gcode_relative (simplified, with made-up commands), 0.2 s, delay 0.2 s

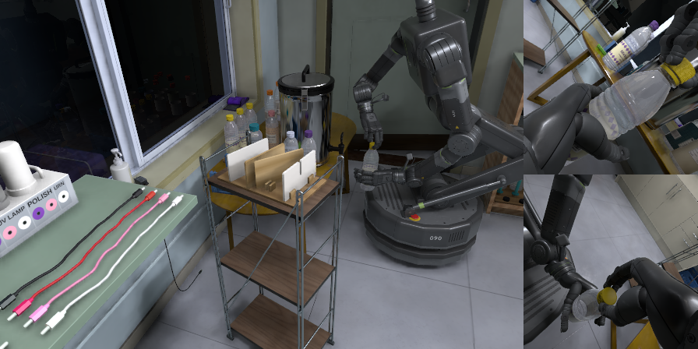R 265 69 550, 0 0 -100, -34 94 0, 22, tips 17 27 124, 24 65 125, 7 65 125, -10 43 56, -22 41 51. L 299 49 422, 75 -66 1, -66 -75 -1, 78, tips 15 3 124, 21 -91 125, 4 -90 125, -13 -91 121, -27 -98 106. Base. Camera 531 1556 1278, 13 -85 -51, -99 -12 -6

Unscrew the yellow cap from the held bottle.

T1 G91 G1 X0.0 Y0.0 Z0.0 A0.0 B0.0 C0.0 S7.1
T2 G91 G1 X-0.1 Y-0.6 Z0.2 A-0.2 B-0.2 C0.0 S67.2
T2 M100 (thumb) 0.0 -7.3 1.0
T2 M100 (index) -0.1 5.0 0.2
T2 M100 (middle) 0.0 2.2 0.0
T2 M100 (ring) 0.1 6.3 0.0
T2 M100 (little) 0.5 5.1 2.1
